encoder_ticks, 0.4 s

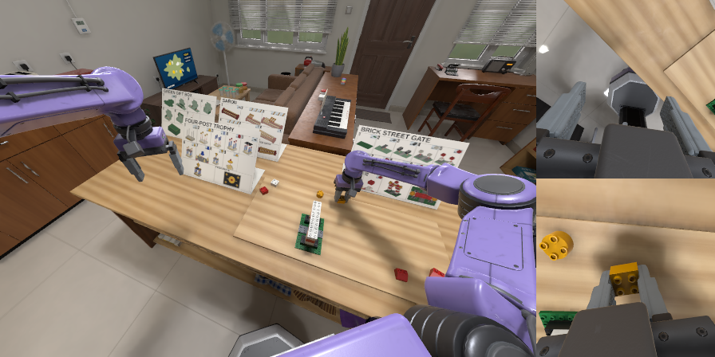R joints 109 62 46 80 -54 -77 53, 532 -457 57, 0 0 -100, -33 -94 0, 31. L joints 149 8 21 77 9 -90 45, 561 177 334, 0 0 -100, 0 -100 0, 94. Torso joints 713. Base. Camera 130 -21 672, 69 -18 -70, -25 -97 0
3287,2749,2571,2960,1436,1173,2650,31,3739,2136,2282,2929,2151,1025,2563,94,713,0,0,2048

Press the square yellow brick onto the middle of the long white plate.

3518,2918,2530,3312,1401,977,3016,0,3739,2136,2282,2927,2152,1023,2563,94,712,0,0,2048
